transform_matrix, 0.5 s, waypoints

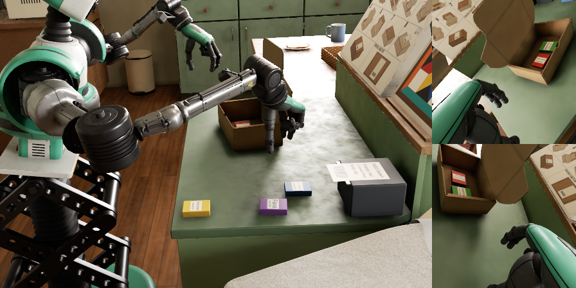R 582 -259 97, 0 1 -100, 64 77 1, 71, tips 15 4 125, 24 90 125, 7 90 125, -10 40 66, -22 39 60. L 454 247 147, 0 0 -100, -90 44 0, 57, tips 15 -11 125, 24 -83 126, 6 -83 125, -10 -40 66, -21 -39 60. Base. Camera 336 -1266 567, 9 90 -42, 99 -12 -5
right matrix: -0.769 0.639 0.001 0.582 0.639 0.769 0.007 -0.259 0.004 0.006 -1.000 0.097; gripper: 0.071; thumb: 0.015 0.004 0.125; index: 0.024 0.090 0.125; middle: 0.007 0.090 0.125; ring: -0.010 0.040 0.066; little: -0.022 0.039 0.060
left matrix: -0.441 -0.898 -0.001 0.454 -0.898 0.441 0.001 0.247 0.000 0.001 -1.000 0.147; gripper: 0.057; thumb: 0.015 -0.011 0.125; index: 0.024 -0.083 0.126; middle: 0.006 -0.083 0.125; ring: -0.010 -0.040 0.066; little: -0.021 -0.039 0.060
base: 0.000 0.000 0.000

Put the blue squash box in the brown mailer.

right matrix: -0.983 0.183 0.005 0.609 0.183 0.983 0.002 -0.339 -0.005 0.003 -1.000 0.064; ring: -0.010 0.040 0.065
left matrix: -0.441 -0.898 -0.001 0.454 -0.898 0.441 0.000 0.247 0.000 0.001 -1.000 0.147; middle: 0.006 -0.083 0.126; ring: -0.010 -0.040 0.065
